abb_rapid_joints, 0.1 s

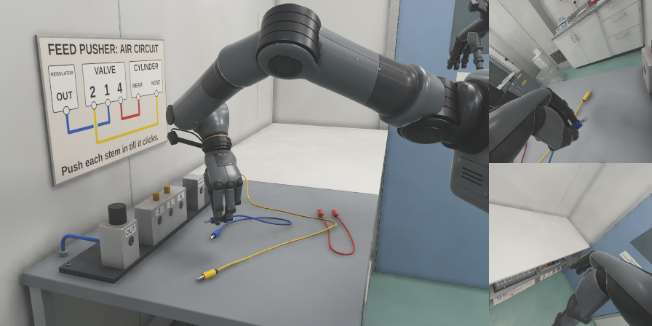R joints 81 67 -33 98 -105 102 -137, 535 -151 379, 0 0 -100, 100 0 0, 96, tips 17 -13 122, 29 106 124, 6 107 125, -18 107 121. L joints 53 123 -89 92 -68 97 -11, 229 582 83, 2 0 -100, 97 25 2, 6, tips 17 -36 123, 25 -59 125, 6 -57 124, -14 -42 56. Torso joints 621. Base. Camera -625 645 430, 96 -13 -26, -13 -99 0
T_ROB_R: MoveAbsJ [81.3,66.8,-33.3,98.0,-105.0,102.2,-137.1], vmax, fine, tool0;
T_ROB_R: g_MoveTo 96.0;
T_ROB_R: Set_thumb [16.8,-12.7,121.9];
T_ROB_R: Set_index [29.1,105.9,123.5];
T_ROB_R: Set_middle [5.6,107.0,124.6];
T_ROB_R: Set_ring [-18.0,106.8,121.1];
T_ROB_L: MoveAbsJ [53.2,123.3,-89.4,92.3,-68.5,96.6,-11.3], vmax, fine, tool0;
T_ROB_L: g_MoveTo 5.8;
T_ROB_L: Set_thumb [16.5,-36.1,122.9];
T_ROB_L: Set_index [24.6,-59.5,124.8];
T_ROB_L: Set_middle [5.6,-57.3,123.9];
T_ROB_L: Set_ring [-13.5,-42.3,56.4];
Set_torso [621.5];
Set_base [0.0,0.0,0.0];

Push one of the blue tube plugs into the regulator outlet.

T_ROB_R: MoveAbsJ [81.4,66.9,-33.3,97.9,-104.9,102.2,-137.2], vmax, fine, tool0;
T_ROB_L: MoveAbsJ [53.8,128.7,-91.5,97.3,-76.8,93.5,-23.6], vmax, fine, tool0;
T_ROB_L: g_MoveTo 0.0;
T_ROB_L: Set_thumb [19.7,-57.1,114.8];
T_ROB_L: Set_index [23.6,-47.6,120.6];
T_ROB_L: Set_middle [5.6,-47.1,119.0];
T_ROB_L: Set_ring [-13.4,-42.4,56.3];
Set_torso [620.4];
Set_base [-0.1,0.0,0.0];
